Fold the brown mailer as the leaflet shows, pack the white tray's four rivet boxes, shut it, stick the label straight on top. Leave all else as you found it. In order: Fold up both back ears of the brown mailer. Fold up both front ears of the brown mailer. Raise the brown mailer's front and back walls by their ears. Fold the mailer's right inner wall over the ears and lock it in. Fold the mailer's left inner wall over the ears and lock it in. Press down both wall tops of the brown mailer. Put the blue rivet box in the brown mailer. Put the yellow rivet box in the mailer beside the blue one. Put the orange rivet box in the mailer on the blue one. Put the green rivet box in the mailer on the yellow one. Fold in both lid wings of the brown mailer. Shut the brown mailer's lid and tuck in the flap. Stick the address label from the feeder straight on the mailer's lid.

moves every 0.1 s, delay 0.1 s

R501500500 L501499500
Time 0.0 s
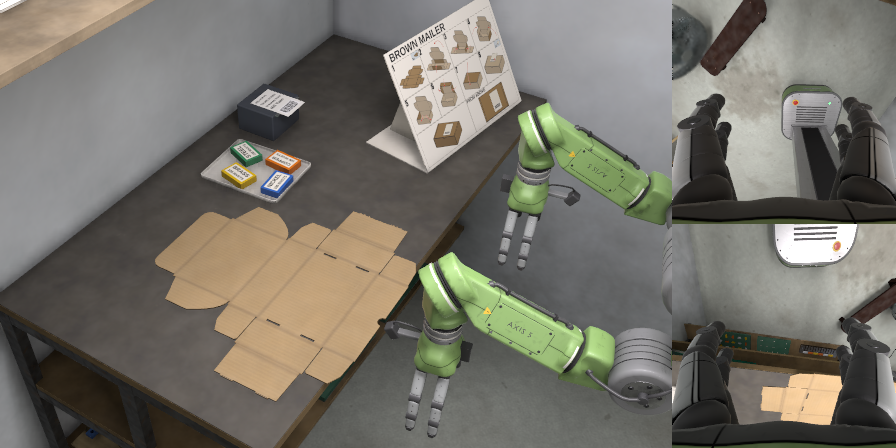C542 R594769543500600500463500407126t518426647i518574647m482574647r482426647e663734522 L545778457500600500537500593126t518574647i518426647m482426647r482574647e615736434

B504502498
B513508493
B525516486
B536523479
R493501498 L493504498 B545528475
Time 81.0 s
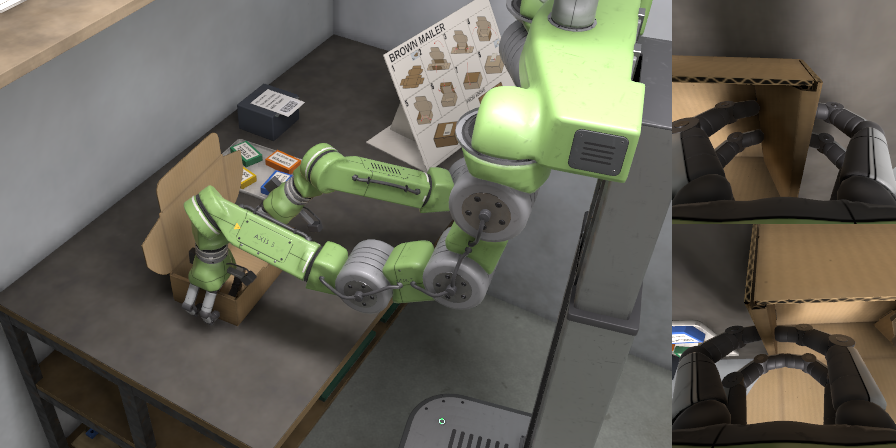C542 R463787572442578524457496410004t519477631i518497629m482505632r482496632e574756565 L445799525494600503454500411041t518524631i518468631m482470631r482523630e519746492

Ri492481480 L500504497502500499500r500495500
Ri492481480 L500503498r500495500
Ri492481480 L500502499501500500500t500499500r500495500
Ri492481480 Lt500498500r500495500
Ri492481480 L501500499r500501500
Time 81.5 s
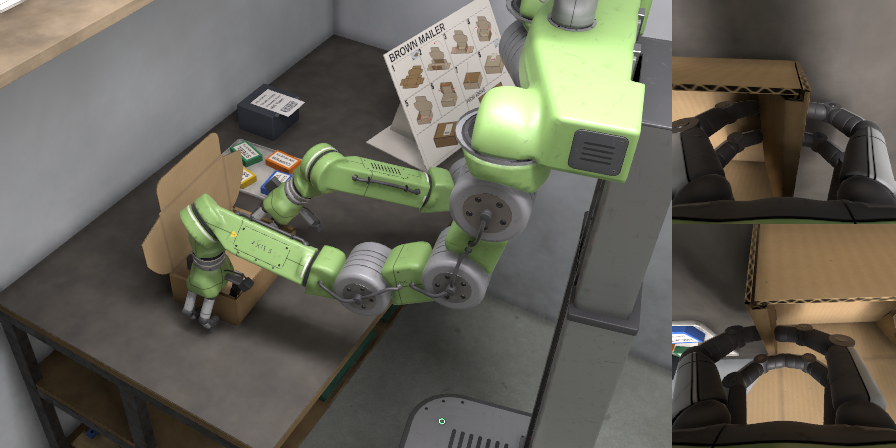C542 R463787572442578524457496410004t519477631i518497629m482505632r482496632e574756565 L444801524496600507454504411039t518522631i518468631m482470631r482517631e519746491

Ri492481480 L500500498t500498500r500501500
Ri493481480 L500500498
Ri493481480 L500499498t500498500
Ri493481480 L500499498
Ri493481480
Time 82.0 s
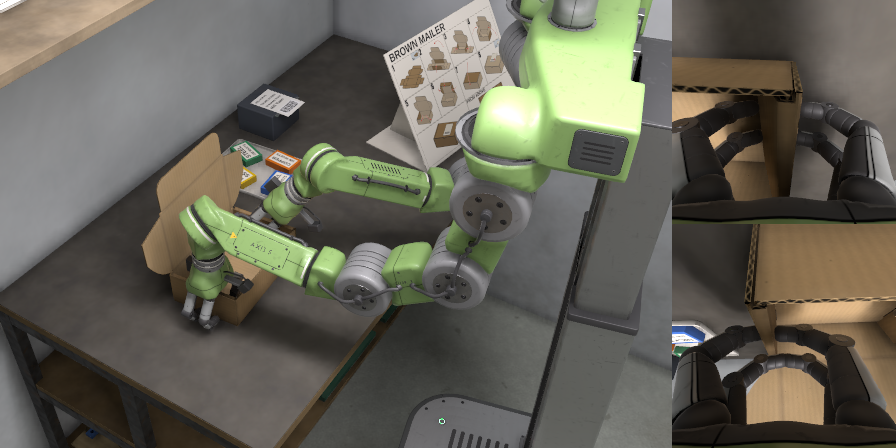C542 R463787572442578524457496410004t519477631i518497629m482505632r482496632e574756565 L444801523496600507454504411036t518520631i518467631m482469631r482517631e519746491

Ri493481480 Lt500499500m500501499
Ri493481480
Ri493481480 Lm500499500
Ri493481480
Ri493481480 Lt500502499i500505499m500504499r500496499
Ri493481480 Lt500497497i500513496m500513496r500489495
Ri493480480 Lt500492494i500521492m500521491r500482490
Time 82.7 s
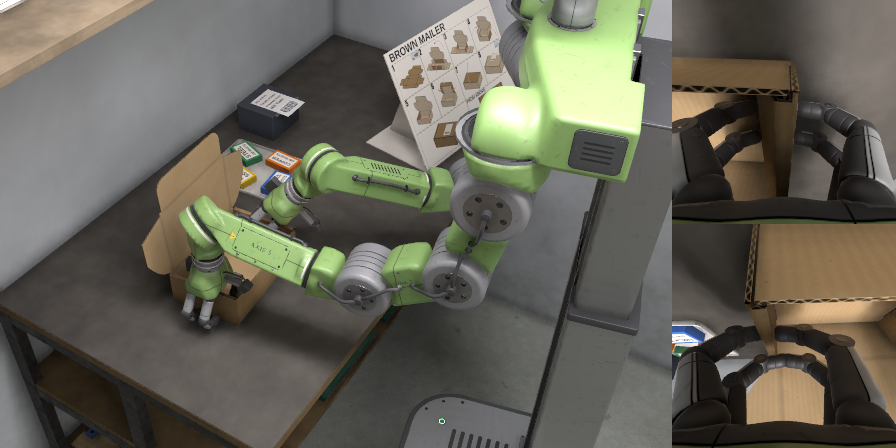C542 R463787572442578524457496410004t519477631i518497629m482505632r482496632e574756565 L444801523495600506454504411035t518519630i518468631m482469631r482516630e518746491

Ri493480480 L501498500t500489493i500522490m500523489r500481488
Ri493480480 L501497500t500492496m500519491
Ri493481480 Lt500496499i500511495m500511495r500485491
Ri493481481 L501497502t500500501i500504500m500505499
Ri493481481
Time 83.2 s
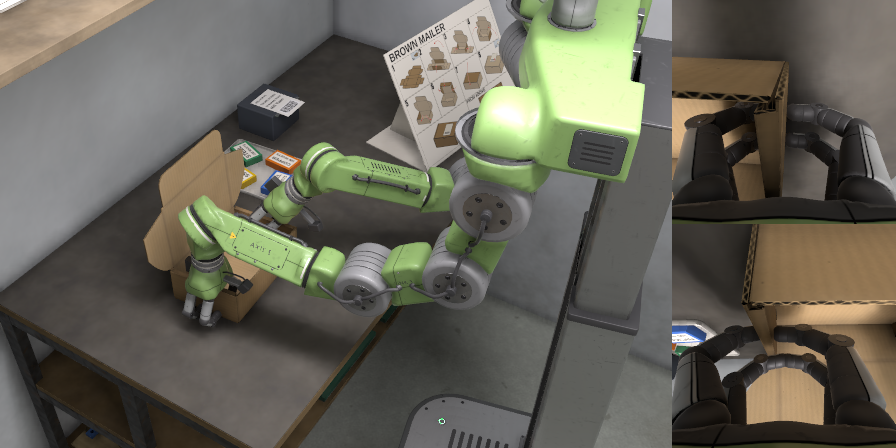C542 R464787572443578524457496410004t519476631i518497628m482505632r482496632e574756565 L444801522495600506454503411007t518509624i518486624m482486624r482508626e518746491

Ri493481481 Li500504499m500505498
Ri493481481 Lt500499499i500504498m500505497
Ri493481481
Ri493481481 Li500503498m500504497r500490493
Ri493481481 L502499501499501502500t500500501i500501499m500502499r500496498
Ri493481481 L502499502498501504500t500501500i500499500m500499500r500501500
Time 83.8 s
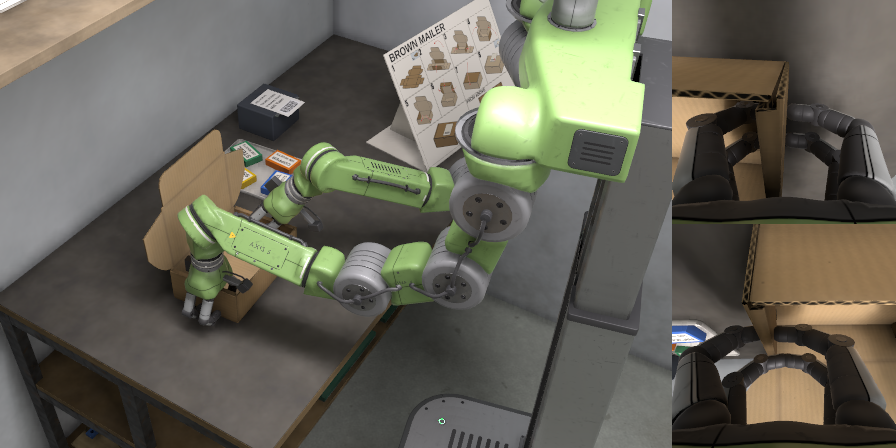C542 R464787572443578524457496410004t519476631i518497628m482505632r482496632e574756565 L444801522496600506454503411007t518509625i518487625m482486625r482508627e518746491

Ri493481481 L501498502501500507500t500502500
Ri493481481 L501496503504500509500t500502500i500498500m500498500r500502500
Ri493481481 L501494503505500511500t500502500i500497500m500497500r500502499
Ri493481481 L501492503506500512500t500506501i500494501m500494501r500506500
Ri493481481 L501490504508500514500t500514503i500487503m500487503r500516501
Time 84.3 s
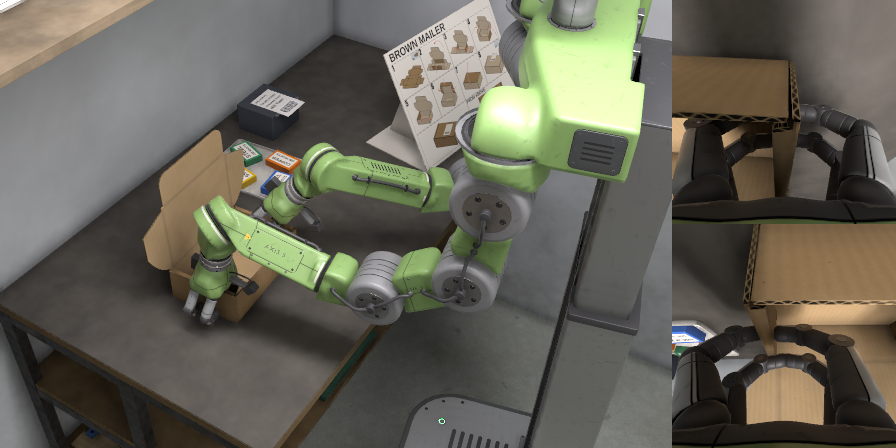C542 R463787572442578524457496410004t519476631i518497628m482505632r482496632e574756565 L443800523482598509454500411012t518512626i518485625m482485625r482512628e525750489

Ri493481481 L501488504508500516500t500516502i500487504m500487504r500519502
Ri493481481 L501487503508500517500t500513504i500491504m500491504r500514502
Ri493481481 L500487503509501517500t500505502i500497502m500497502r500505501
Ri493481481 L500488503509500517500i500499501r500500501
Ri493481481 L500489502508500517500i500500501
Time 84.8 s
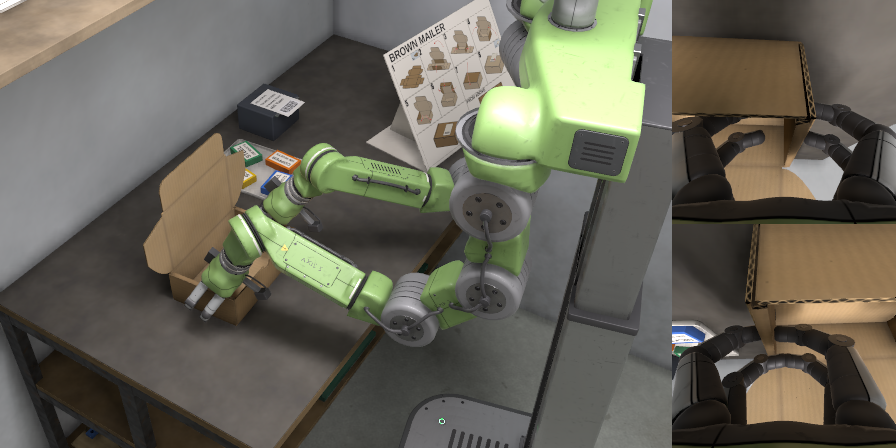C542 R463787572442578524457496410004t519476631i518497628m482505632r482496632e574756565 L442792526453585525454500411043t518530630i518471630m482471630r482530630e543758481

Ri493481481 L500489502508500517500
Ri493481481 L500490502509500517500
Ri493481481 L501493501509500516500
Ri493481481 L502494500508500515500
Ri493481481 L502496499505500510500m500500501
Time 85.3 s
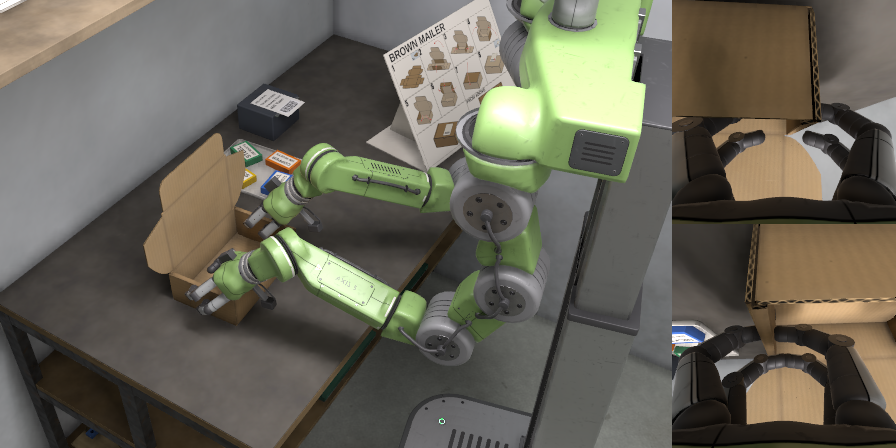C542 R463787572442578524457496410004t519476631i518497628m482505632r482496632e574756565 L441787527433565535454500411042t518529630i518471631m482471630r482529630e554762477

Ri494481481
Ri494481481
Ri494481481
Ri494481481
Ri494481481
Ri494481481
Ri494481481 L500500499
Ri494481481
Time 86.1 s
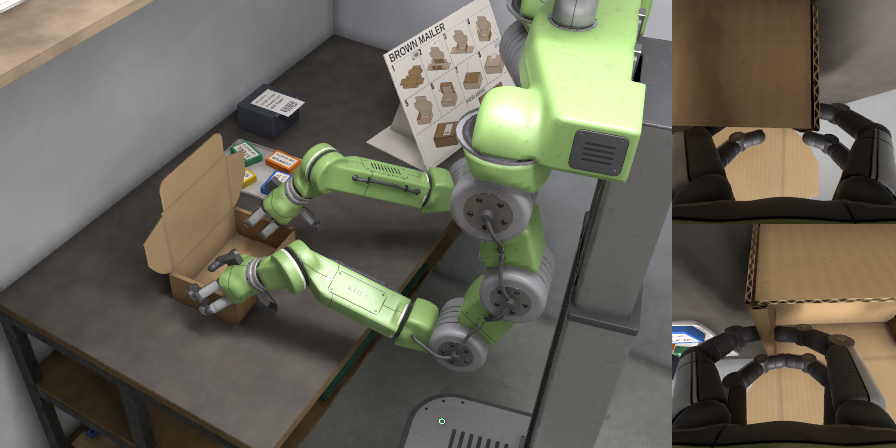C542 R463787572442578524457496410004t519476631i518497628m482505632r482496632e574756565 L441786527428557538454500411042t518529630i518471631m482471631r482529630e558763475

Ri494481481
Ri494481481
Ri494481481
R501499500t500508497i498488490m500484490r500515490 L499498500499500499500t500495501i500505500m500505500r500495500
Rt500501499i500498499m500498499r500502499 L494497500497501496500t500489501i500511500m500511500r500490500
R501498500t500499500i500501500m500500501r500499500 L492495500496501492500t500498500i500503499m500503499r500497499
R500498500t500498500i500502500m500501500 L494493500494500488500t500495497i500509496m500509496r500491496e472496510
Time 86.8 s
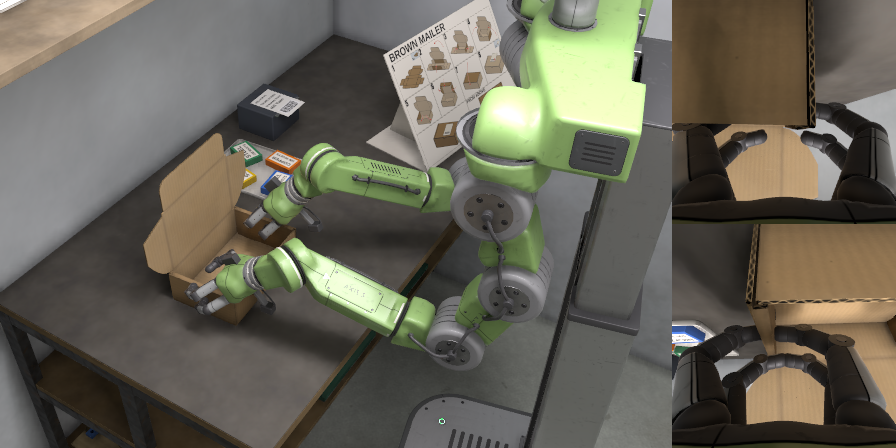C542 R463787572442578524457496410006t519475631i518497629m482506633r482495633e574755565 L440786526430561537453500412029t518522631i518477631m482478631r482524630e553762477

R500497500i500502499m500501499r500499499 L497491500492500486500t500501500i500503500m500503500r500497500
Rt500498499i500502499m500502499r500499499 L498491500492500484500t500498500i500504501m500503501r500497501
R501496501500500498500t500495500i500512501m500509499r500491499 L499491500491500483500t500498501i500501502m500501502r500498502
R502495503499501495500t499496499i500519502m500510498r500489498 L499491500490500483500i500500501r500500501
R502492506497502491500t499503499 L500492500490500484500t500494498i500509496m500510496r500491497
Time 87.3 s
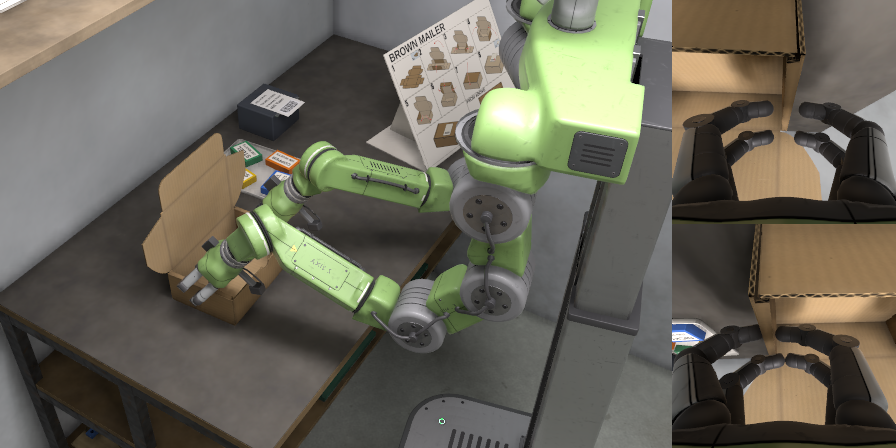C542 R463785572444580524457497410017t519471631i518504629m482512632r482490632e572755565 L438783526450583526453500412023t518521630i518482630m482482631r482519630e535756484

R502489508496503488500t499507499 L502495500489500484500t500499500i500501500m500501500r500499500
R502489507496503485500 L503497501488499484500t500497499i500504498m500504498r500496498
R503492504496502483500 L504497501487499485500t500501501i500496502m500495502r500503502
R503495501496502482500t500505500 L505499501487499486500
R502497498496502481500t500505500i500498499m500498499r500502499 L505500501488499488500
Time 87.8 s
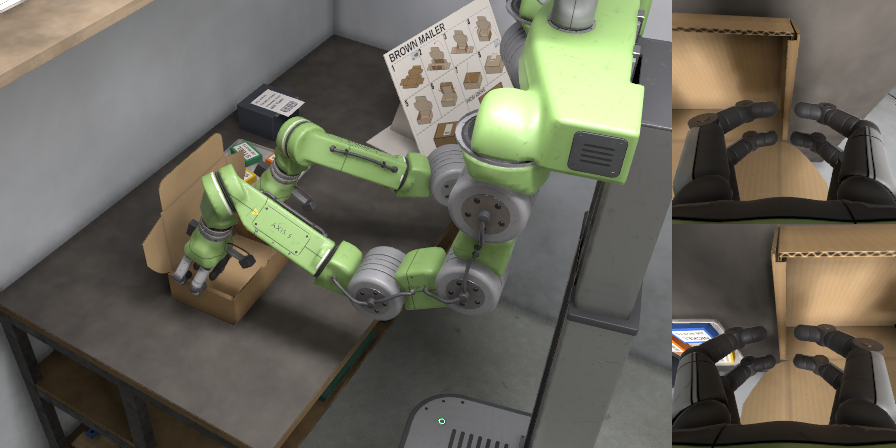C542 R465782575464591520453501412025t518477630i518518630m482518631r482482631e561748565 L439781526473596509453495412016t518517629i518485629m482486629r482515629e523746491

R502498496496502482500t500506499i500494498m500494498r500505498 L504499500490499490500
R503499496496501483500t500502500i500500501m500501500r500499500 L504499500492499491500
R502499496497501485500i500502501m500502501 L503499500494499494500
R502499497498501489500r500497501
R502499498498501493500 L502499500
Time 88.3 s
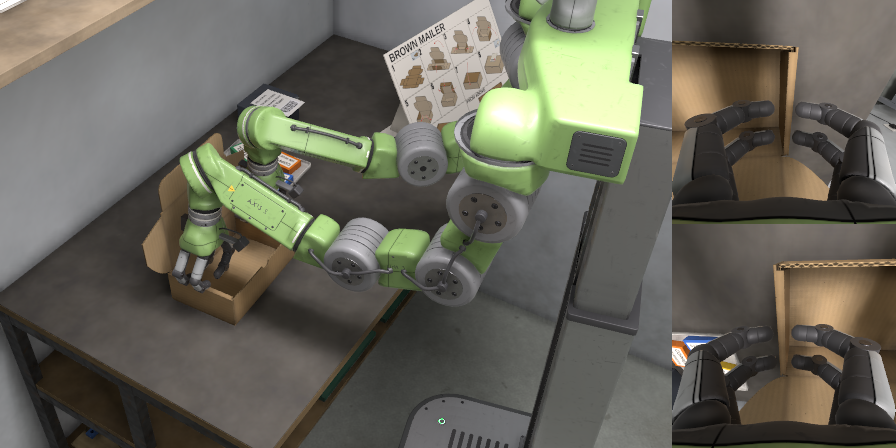C542 R466782573496599514452510413018t518482630i518516630m482517630r482483630e545735566 L441781526491599491454488412020t518518630i518482631m482482631r482518631e515737497

R502499499499500496500
hold
hold
hold
Rt500506500i500495500m500495500r500505500 L500500500t500494500i500505500m500505500r500495500
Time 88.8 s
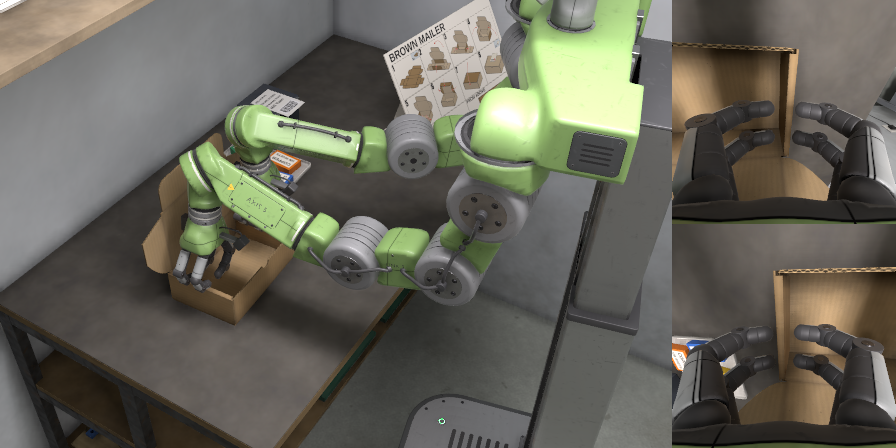C542 R467781573503599513453512413020t518482630i518518631m482518631r482482630e541732566 L442781526491599491454487412020t518518630i518482631m482482631r482518631e515737498

R500500500
R500501500i500495500m500495500r500505500 L501501500i500505500m500505500r500495500
R501502500t500503500i500495500m500495500r500505500 L501502500t500497501i500505500m500505500r500495500
R502503500i500495500m500495500r500505500 L501503500t500498501i500505500m500505500r500495500
R502504500t500502500i500495500m500495500r500505500 L501503499t500497500i500505500m500505500r500495500
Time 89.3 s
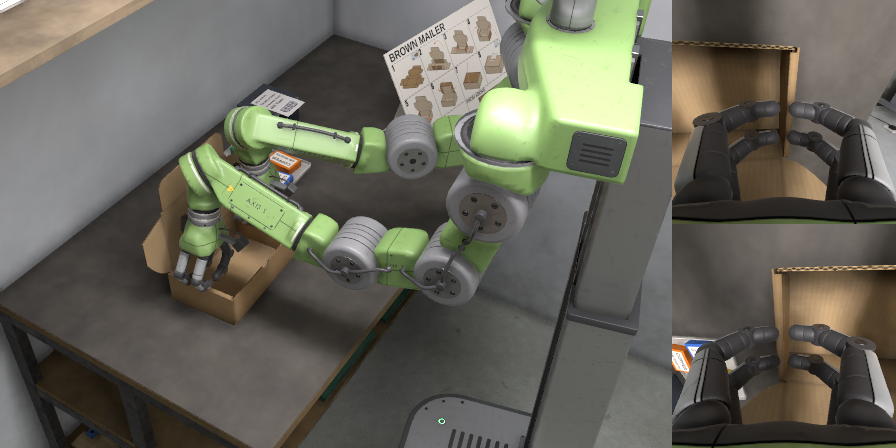C542 R466783573503599513453512413006t518489630i518511631m482511631r482489631e541732566 L441783526491599491454488412006t518511631i518489631m482489631r482511631e514737498

R501505500t500503500i500495500m500495500r500505500 L501505499t500496500i500505500m500505500r500495500
R501506500t500504500i500495500m500495500r500505500 L501507500t500496500i500505500m500505500r500495500
R501507499t500504500i500496500m500496500 L501508500t500496500m500504500
R501509499t500504501 L502509500t500496500
R501511499t500503501 L502512500t500497498i500508495m500509494r500492495
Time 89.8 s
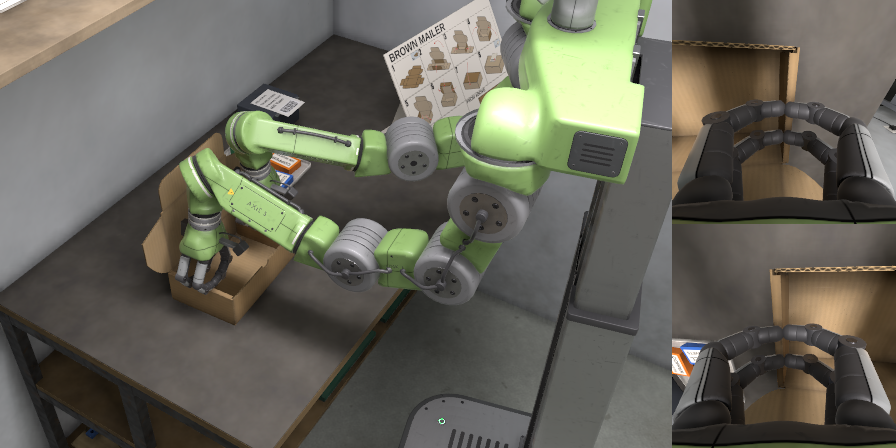C542 R466785573502599513453512413000t518493629i518506631m482506632r482494631e541733566 L441785526490599491454487412000t518507630i518494631m482493632r482506631e514738498

R501514500499500500500t501500500i500495497m500495497r500504498 L502515500500500499500t500492495i500516489m500517488r500484489
R501516499t500505497i500487492m500487491r500512493 L502516500t500488492i500522483m500522483r500478484
R501517499t500509494i500480485m500480484r500519487 L502516500
Rt500511494i500478484m500478483r500521486 Li500520486
R501515499i500479485m500479485 L502514500
